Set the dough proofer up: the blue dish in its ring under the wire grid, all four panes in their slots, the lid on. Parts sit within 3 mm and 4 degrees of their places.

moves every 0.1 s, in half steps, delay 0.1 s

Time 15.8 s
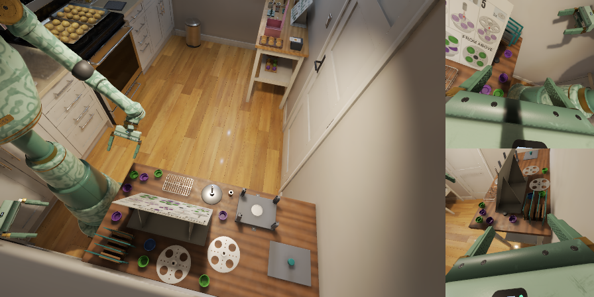C556 R339723306585553507508499400110e237663337 L394722384471559425405471514110e352659457

hold
B501502504
B502507513
B504514526
B506521539
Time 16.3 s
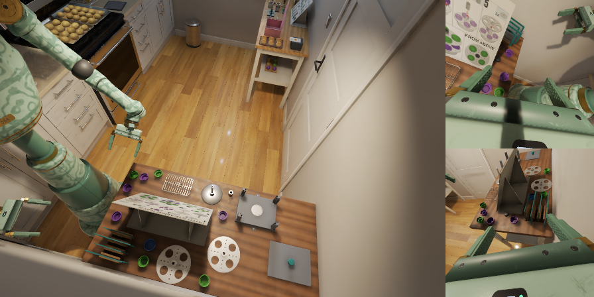C556 R342723308585553509511499401110e239662337 L396722387473560425405471512110e352659458

B508527550
B509533560
L501500503 B510537568
B511540574
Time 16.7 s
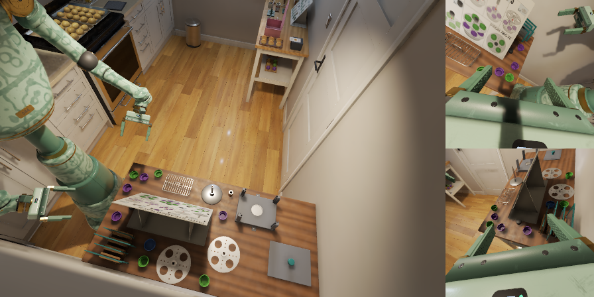C556 R364723326582553522526499404110e256663338 L405722413485560421404471497110e351659474

B511541577
B511542578
B511542576
B511540572
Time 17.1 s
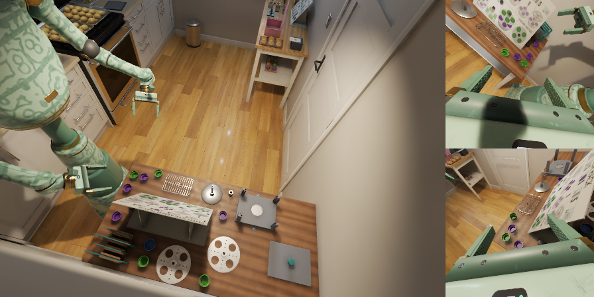C556 R391723358575553540547499412110e282663344 L411722452503559420408471475110e345659499

B510536566
B508531558
B507526548
B506520536
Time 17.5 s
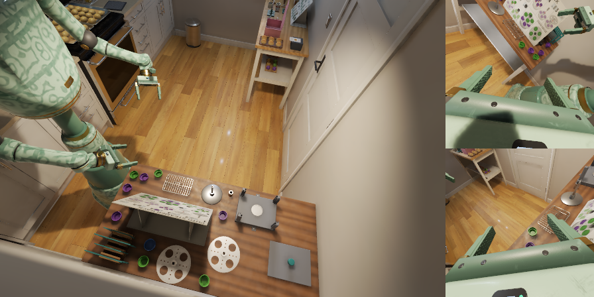C556 R407723388566553553563499422110e303663355 L409722484518559421414471459110e335659519

B504513524
B502505511
hold
hold
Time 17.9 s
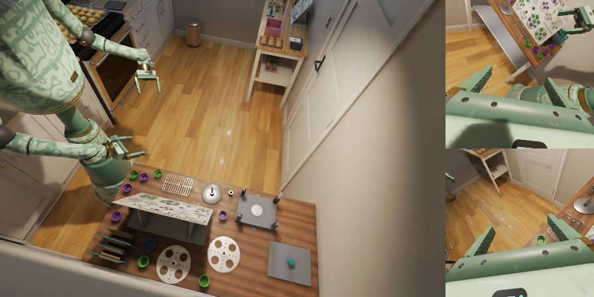C556 R411723399563553557567499426110e311663361 L407722495522559423416471453110e330659526

hold
hold
hold
hold
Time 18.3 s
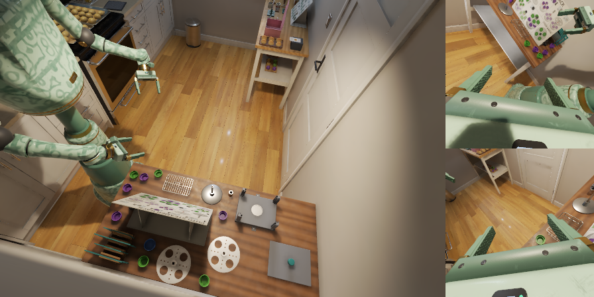C556 R411723398563553557567499426110e311663360 L407722494522559423416471454110e330659526

R502502494494498498500
R507506485487496494500
R514508477478494489500
R519512468468490483500
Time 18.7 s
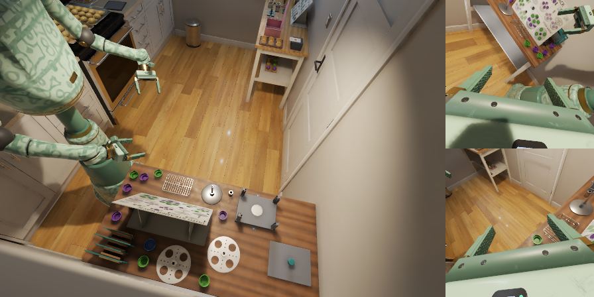C556 R412724396564554555569492428110e312663360 L407722494522560423416471453110e330659526

R525514460457486478500e516498484
R533514450448482473500e521498479
R541510438438478470500e524498478
R545504431429476467500e526498479
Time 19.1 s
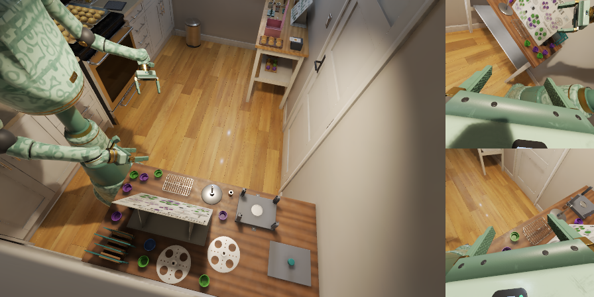C556 R418727387568559543572458444110e315662357 L407722494522559423416471453110e330659526

R553496425420472462500e528496478
R560486418411466457500e531494474
R565474416403460456500
R569460417395456454500
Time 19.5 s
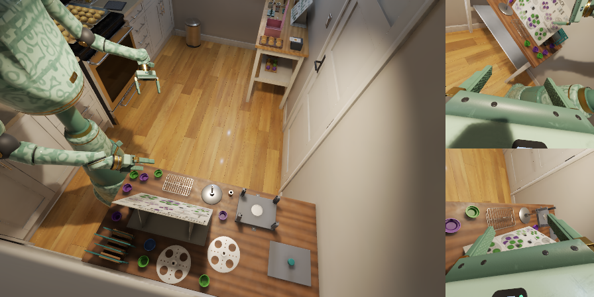C556 R430725370578558523559420500110e321661352 L407722494522559423416471453110e330659526

R571446422389454452500
R571434430383450452500
R568426444377448452500
R565420456371446450500
